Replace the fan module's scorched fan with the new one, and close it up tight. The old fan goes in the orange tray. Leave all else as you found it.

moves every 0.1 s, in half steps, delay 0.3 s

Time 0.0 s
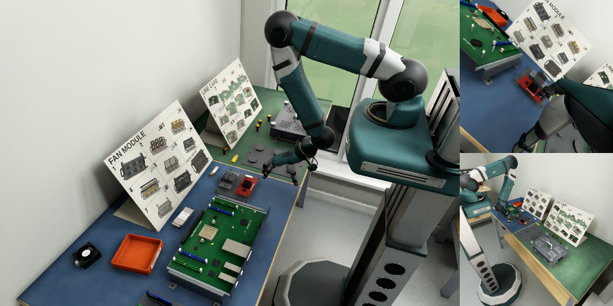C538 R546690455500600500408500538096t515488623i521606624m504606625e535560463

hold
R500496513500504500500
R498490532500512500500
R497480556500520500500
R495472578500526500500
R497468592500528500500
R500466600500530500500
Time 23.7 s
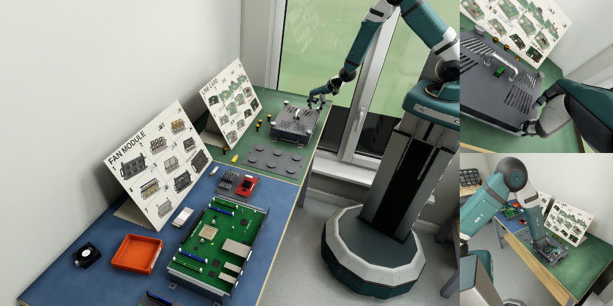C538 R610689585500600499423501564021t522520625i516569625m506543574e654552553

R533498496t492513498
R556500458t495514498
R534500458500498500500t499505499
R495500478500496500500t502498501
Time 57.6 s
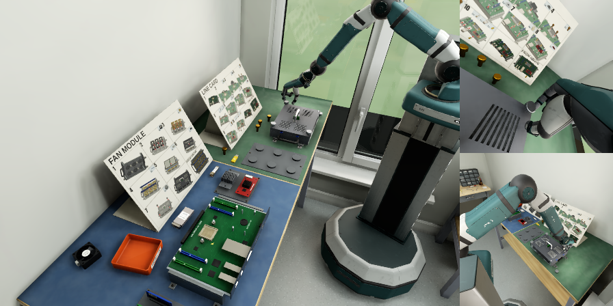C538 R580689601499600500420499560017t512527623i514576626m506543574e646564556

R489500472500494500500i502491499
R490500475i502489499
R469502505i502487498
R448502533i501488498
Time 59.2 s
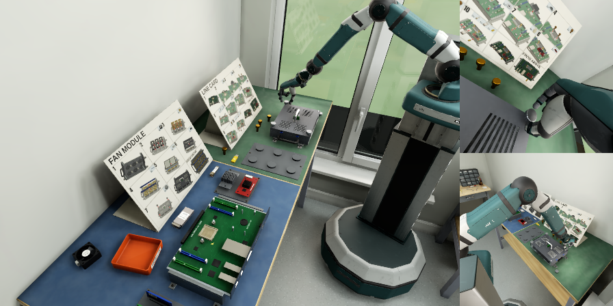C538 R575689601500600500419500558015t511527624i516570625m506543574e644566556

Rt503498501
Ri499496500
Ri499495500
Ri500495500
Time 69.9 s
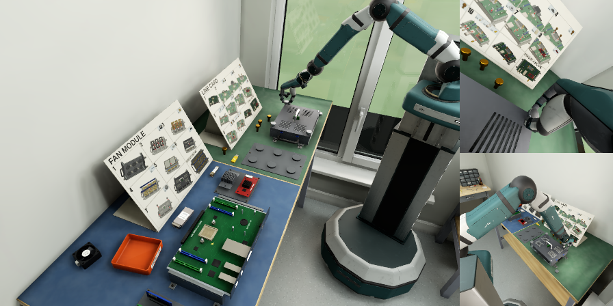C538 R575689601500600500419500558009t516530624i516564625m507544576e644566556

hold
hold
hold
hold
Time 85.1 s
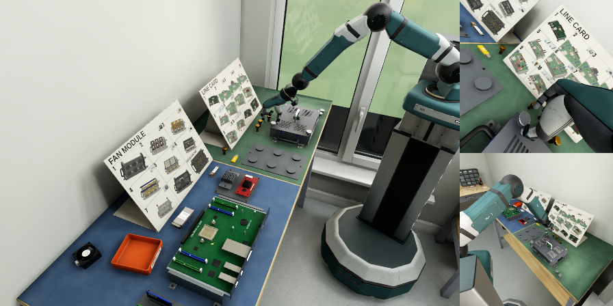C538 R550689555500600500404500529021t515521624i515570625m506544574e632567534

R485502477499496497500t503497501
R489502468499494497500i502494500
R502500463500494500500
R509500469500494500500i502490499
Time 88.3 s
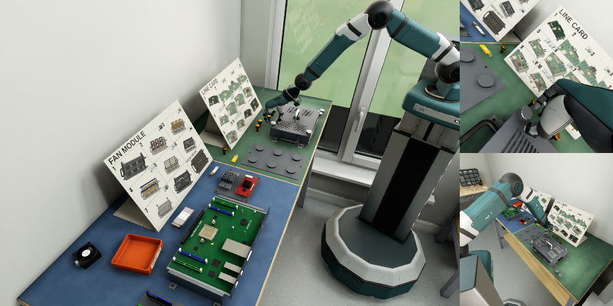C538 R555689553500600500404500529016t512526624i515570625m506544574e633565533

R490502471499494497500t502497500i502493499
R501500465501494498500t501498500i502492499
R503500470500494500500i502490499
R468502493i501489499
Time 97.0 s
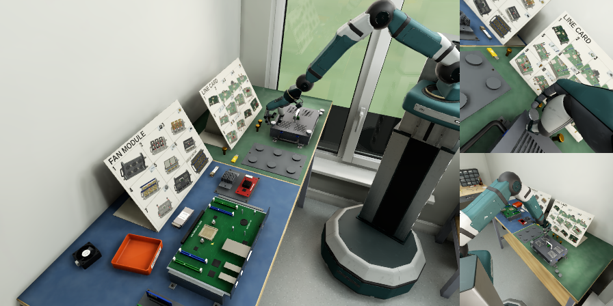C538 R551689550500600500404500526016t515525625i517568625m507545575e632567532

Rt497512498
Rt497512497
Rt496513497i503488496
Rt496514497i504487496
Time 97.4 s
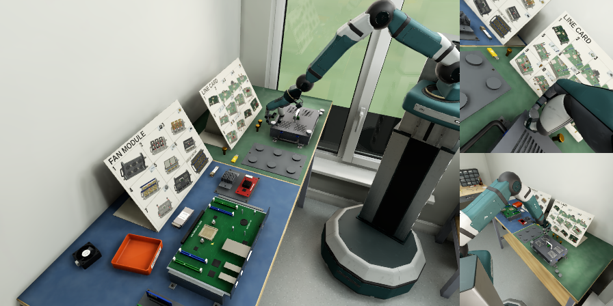C538 R551689550500600500404500526010t516529624i516563625m507545575e632567532

Rt496515497i505487496
Rt497516497i504487496
Rt499517498i502487497
Ri500487497
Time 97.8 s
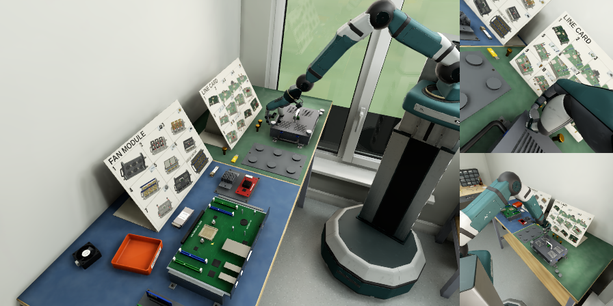C538 R551689550500600500404500526009t510530625i520562625m507545575e632566532

Rt497503500i504499500
Rt496501500i505502500
Rt495499500i505504500
Rt499497499i501505500
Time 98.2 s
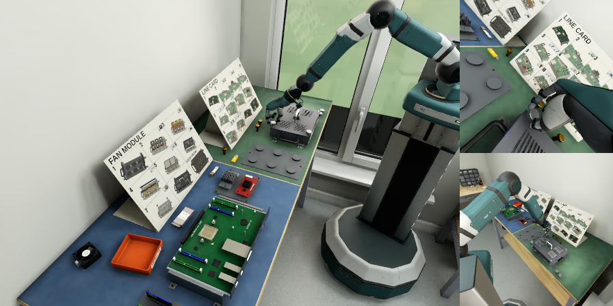C538 R552689550500600500404500526003t503533625i526557625m507545575e632566532

Rt506494500i494507500
Rt514492500i488508500
Rt516493500i486506500
Rt511498499i490501500
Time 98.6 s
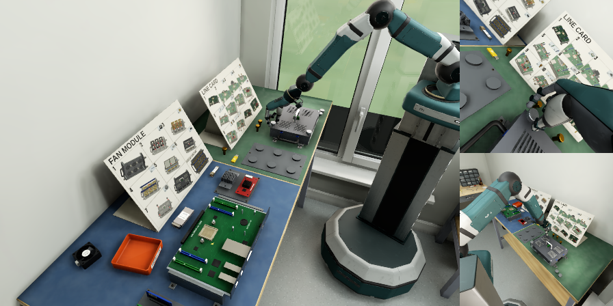C538 R551689550500600500404500526006t499532625i530562625m507545575e632567532

Rt506506498i496493499
Rt502513498i500487498
Rt501514497i502486497
Rt498512498i502488497
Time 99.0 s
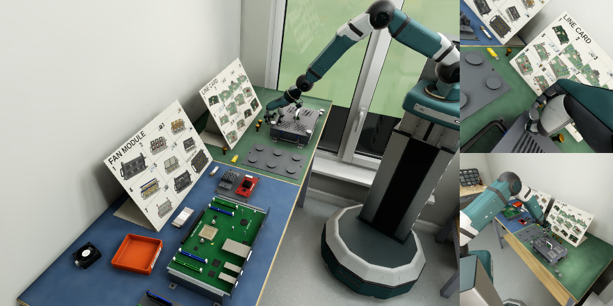C538 R551689550500600500404500526015t516526625i515568625m507545575e632567532

Rt497512497
hold
Rt498512497i502488496
hold
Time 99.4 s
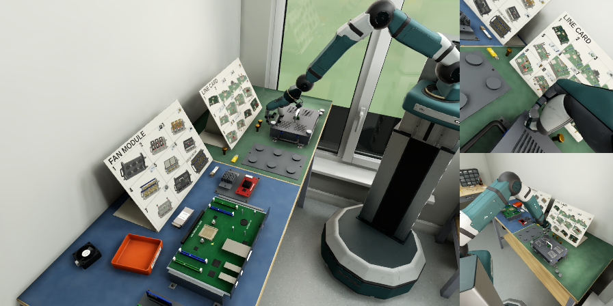C538 R551689550500600500404500526010t516529625i516563625m507545575e632567532

Rt499513497i503488496
hold
hold
Rt500513497
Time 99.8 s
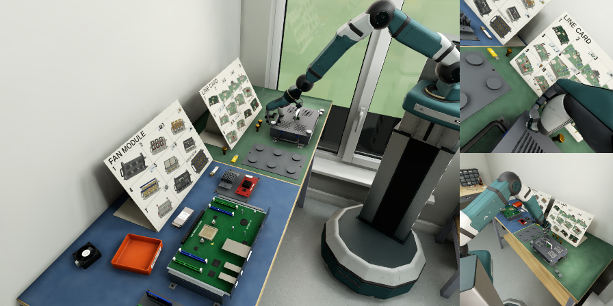C538 R551689550500600500404500526009t513529625i517563625m507545575e632567532

Rt500498500i501503500
Rt499496500i501505500
Rt500496500
Rt502497500i499504500
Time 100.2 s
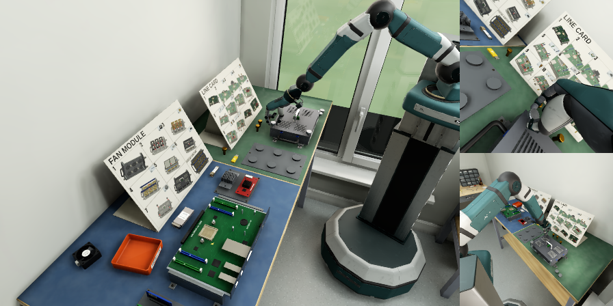C538 R551689550500600500404500526009t511530625i519563625m507545575e632567532

Rt504498500i496502500
Rt506499500i495501500
Rt505501500i496499500
Rt503505499i499495499
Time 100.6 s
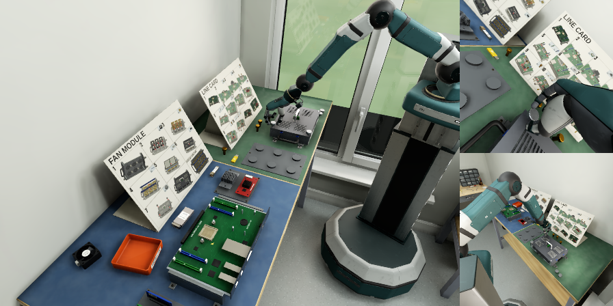C538 R551689550500600500404500526016t511525625i519568625m507545575e632567532

Rt501511498i501489498
Rt501515497i502486497
Rt497512498i502487498
hold
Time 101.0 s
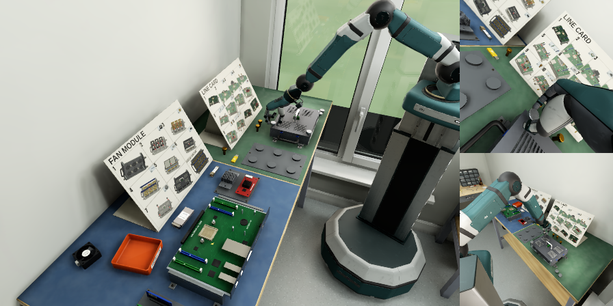C538 R551689550500600500404500526013t517527624i515566624m507545575e632567532

hold
Rt499512497
hold
hold
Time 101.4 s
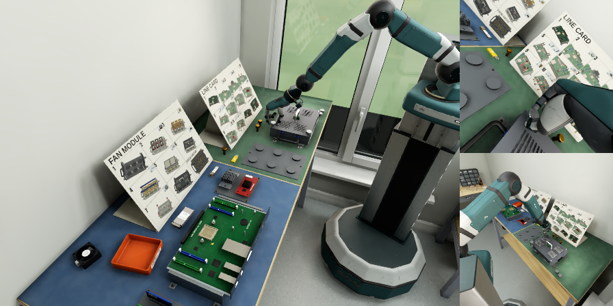C538 R551689550500600500404500526010t514529625i516563625m507545575e632566532

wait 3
Rt503512497i501490497
Rt502505498i500497498
Rt502497500i500504500
Rt501496500i500505500
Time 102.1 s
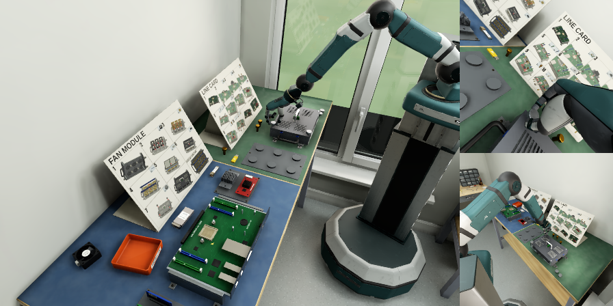C538 R551689550500600500404500526010t514529625i516563625m507545575e632566532

hold
hold
hold
Ri500501500
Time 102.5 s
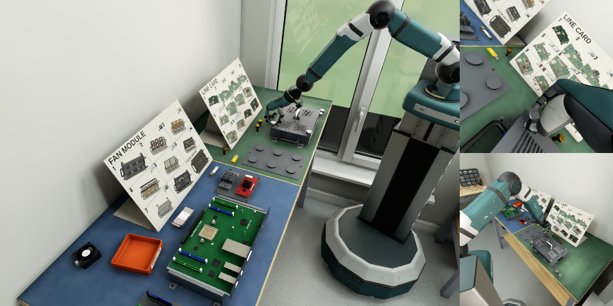C538 R551689550500600500404500526015t516526625i516567625m507545575e632567532

hold
Rt499500500m500499499
hold
Rt499507500i499497501
hold
Ri500496500
Rt500501499i501493499
Ri501493499
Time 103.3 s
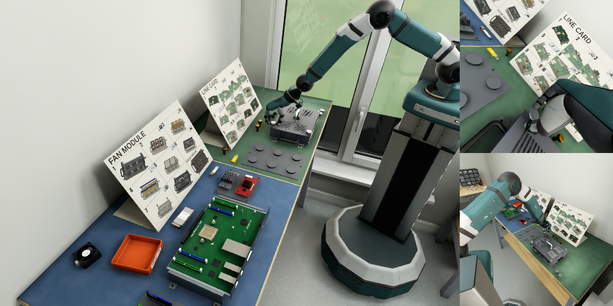C538 R551689550500600500404500526012t515528625i515567626m507544574e632567532

Rt500506498i500496499
Rt501512497i501494498m499500497
Rt501516496i501491497
Rt501514497m500500497
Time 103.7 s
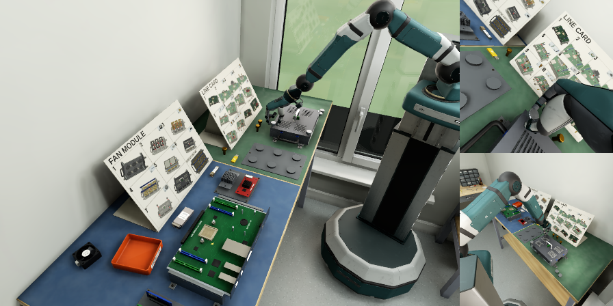C538 R551689550500600500404500526011t515528625i515564626m507544574e632567532

R500496500i501489497m500500497
R498494499t501512497m500500497
Rm500500497
hold
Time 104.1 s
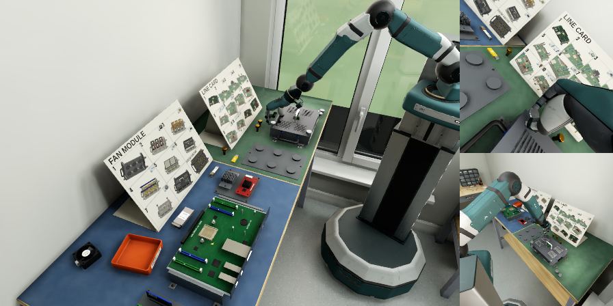C538 R551689550500600500404500526009t515530625i515564625m506544571e632566532

Rm500500497
hold
R502496501
R502476501i502489497m500500497
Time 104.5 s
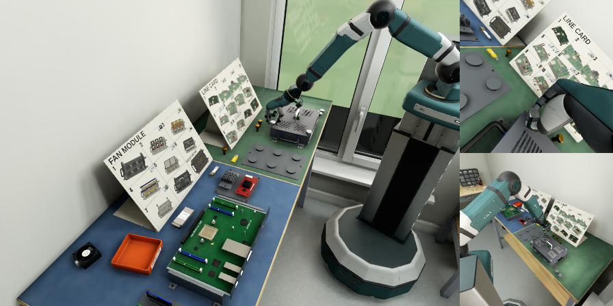C538 R551688550500600500404500526009t515530625i515564625m506544568e632566532

R506456505500502500500
R527444522500506500500
R551446541500510500500m500501498
R569468556500514500500
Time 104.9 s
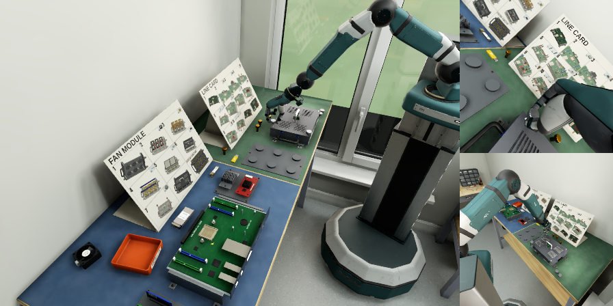C538 R552683550500600500404500527009t515530625i515564625m506544564e634562531

R579490565501516498500
R583500567501518498500
R583500567500518500500
R584500570500520500500
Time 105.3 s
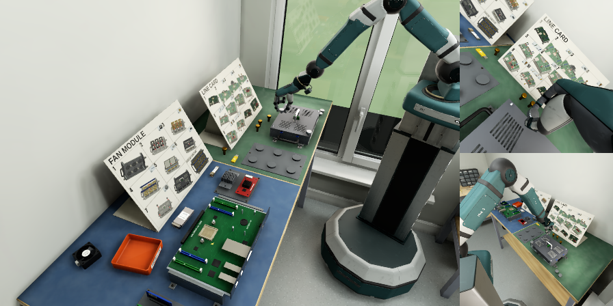C538 R566676561500600500407500536009t515530625i515564625m506545562e643553536

R586500571499520497500
R586500571499520497500
R584500570500522500500
R586500571500522500500
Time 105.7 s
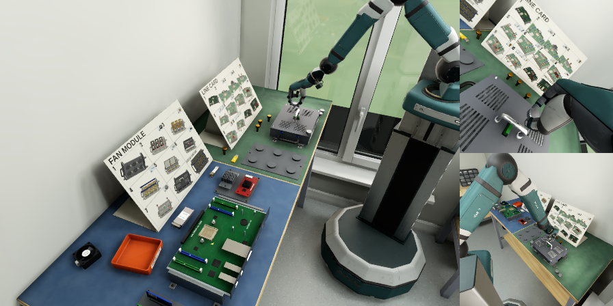C538 R584676576500600500413500550009t515530625i515564625m506545562e651548542

R588500572501522498500
R586500571501522498500
R586500571500524500500
R586500571500524500500
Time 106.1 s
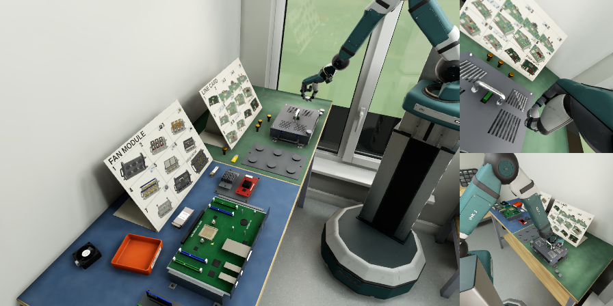C538 R602676590500600500423500563009t515530625i515564625m506545562e659545549

R586504571501524498500
R579520565501522498500
R569542556501518498500
R542572534501510498500
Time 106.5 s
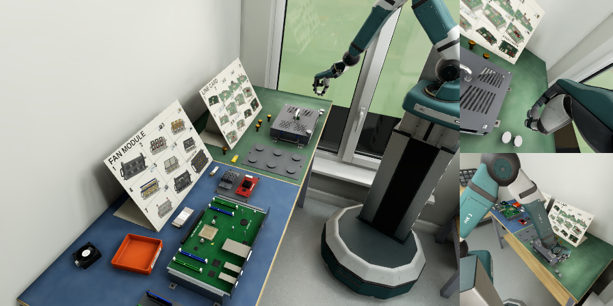C538 R620676605500600499436500576009t515530625i515564625m506545562e667545556

R517594515500504500500
R505594504
R502580501502500501500
R503556499
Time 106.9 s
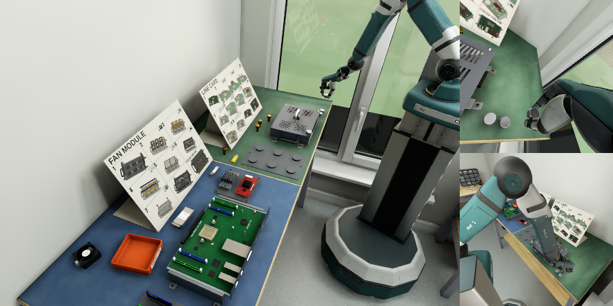C538 R629691612500600499443501582009t515530625i515564625m506545562e666555567

R503534499
R500516500
hold
hold
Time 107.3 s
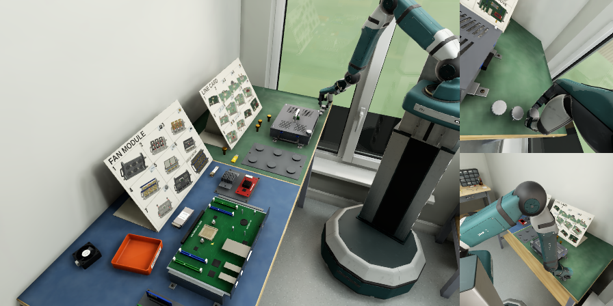C538 R629704612500600500443500582009t515530625i515564625m506545562e661566573

Rt502509498i501492498
Rt500503499i500497499
Rt500499500i500501500
Rt499497500i500503500
Rt500496500i501504500
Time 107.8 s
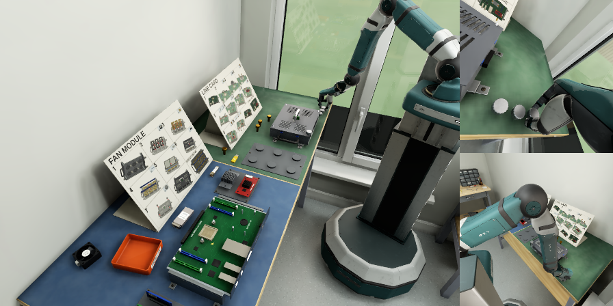C538 R629705612500600500443500582010t515530625i515565625m506545562e661567574

Ri500503500
Rt500497500m500499503
Rm500499506
R500496500t500496500i500503500m500500507
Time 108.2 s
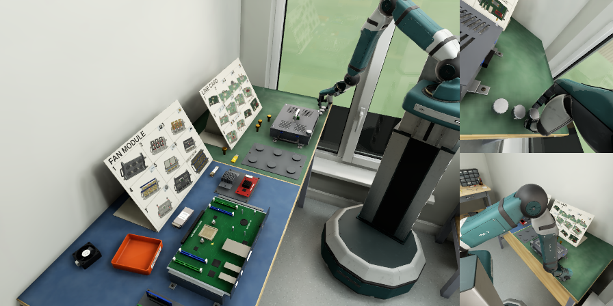C538 R629705612500600500443500582015t515527625i516568625m506545562e661567574

R500476500m500500506
R500452500m500500502
R501426498m500500502
R497410492500498500500m500499504
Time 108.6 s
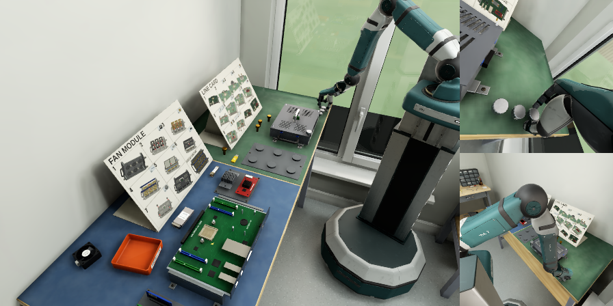C538 R629704612500600500443500582019t515523625i515571626m506544569e662565573

R484420465500492500500
R468442438498486499500m500500502
R457468419498480499500m500500501
R452490407500476500500
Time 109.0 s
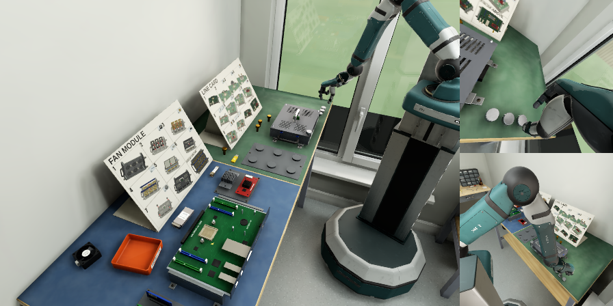C538 R629687611499600500442499581021t515522625i515572626m506543573e666551563

R449500404500476500500
R448502401498474499500
R449502399498474499500
R449500399499474502500
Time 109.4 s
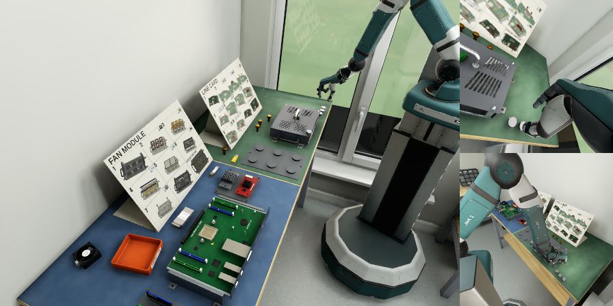C538 R620682593500600500430500571021t515522625i515572626m506543574e662545553

R449500399499474502500
R446500400499472502500
R446500400500472500500
R448500397498472499500
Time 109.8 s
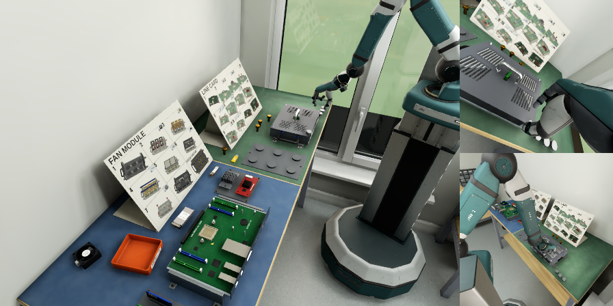C538 R610682572500600500417500556021t515522625i515572626m506543574e656545543

R450500398497474501500
R449502399499474502500
R451510405499476502500
R458520417498480499500
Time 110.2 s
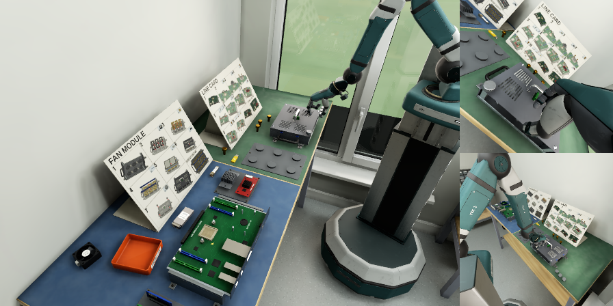C538 R599682551501600500407500537021t515522625i515572626m506543574e650545533

R474532448498488499500
R491538478
R497526492
R499510497
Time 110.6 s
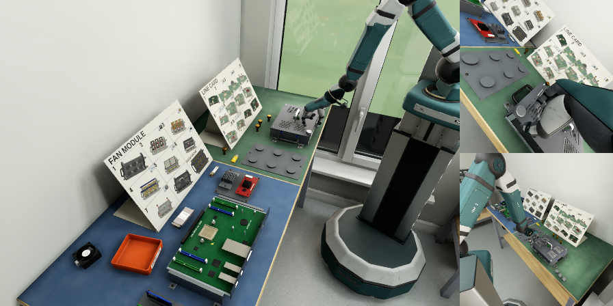C538 R590684534501600500402501521021t515522625i515572626m506543574e644549525

hold
hold
R526500510500504500500t500502500i500499500
R547500518500506500500t500506499i500495499m500500499
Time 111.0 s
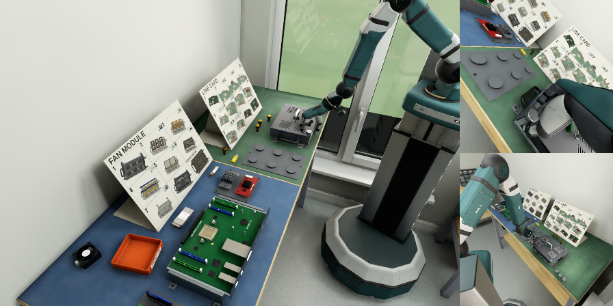C538 R589689532500600500402501521021t515522625i515572626m506543574e641551525

R526498506t500501500i500499500m500501500
R497500488500496500500t500504499i500492499m500500499
R489500477500494500500t501506499i502487498m500500497
R493500472500492500500t501509498i503485497
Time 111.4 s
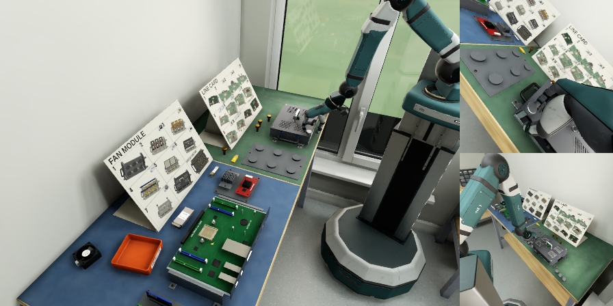C538 R595689534500600500403500524020t515525624i515576626m506543574e643550527

R505500467500492500500m500500497
R507500468500492500500t499493501i501494500m500500502
R470500488i500494500m500500504
R430500511i499497500
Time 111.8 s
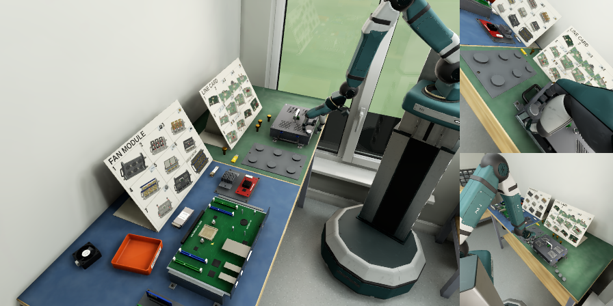C538 R592689531500600500402500520013t516531623i514576626m507543571e642551524

R450502520498504499500i500499500
R494500522500506500500i500501500
R514498522500506500500t497503500
R509500527500506500500t494503500
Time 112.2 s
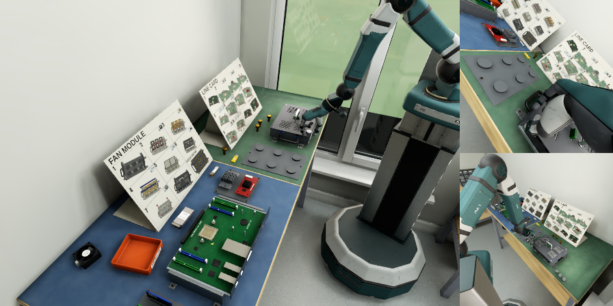C538 R584689529500600500402500517020t516522625i515569625m507543574e640553524

R494500530502504501500t493505499
R493500528502504501500t492508499
R531500509t492513498
R570500489t496513498
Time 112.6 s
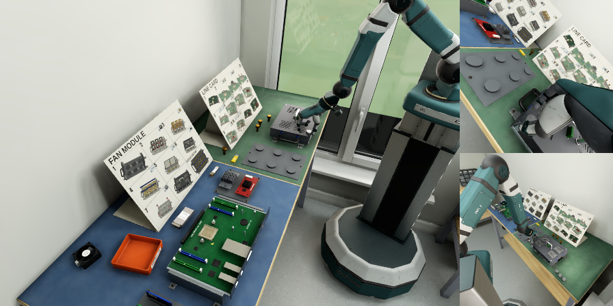C538 R586689534501600499402501522026t521516625i515570626m507543575e641552527

R550498480t500505499
R506500478500496500500t503499500
R487502476500494500500t503497501
R491500469500492500500t502497501i502494499
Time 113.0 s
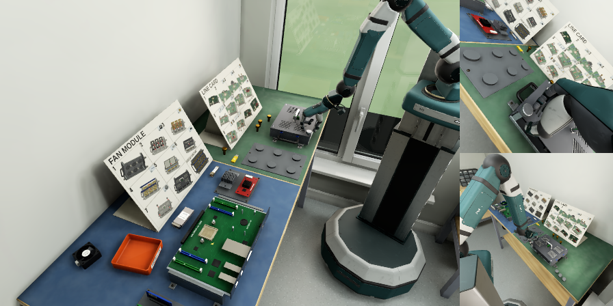C538 R595689535500600500403500524016t511526624i515572626m507543575e643550527

R504500464501492498500i502492499
R506500470501492498500i502490499
R465500490i502488499
R429500510500500500500i501490499
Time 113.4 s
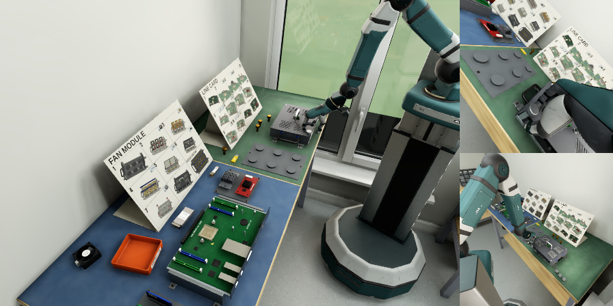C538 R593689530500600500402500520021t514524624i514577626m507543575e642550524

R451502518498504499500i500499500
R495500520500506500500i499503500
R514498522501506503500i499504500
R509500527502506501500t494503499i499503500
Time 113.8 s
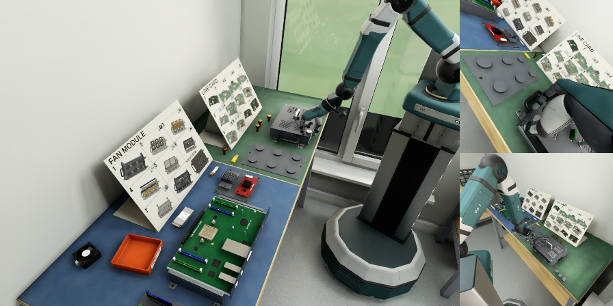C538 R584689529501600500402501517018t516521625i516566625m507543575e640553524

R496500531500506500500
R494500530t492507498
R531500509502502501500t492513498
R571500488t495513498
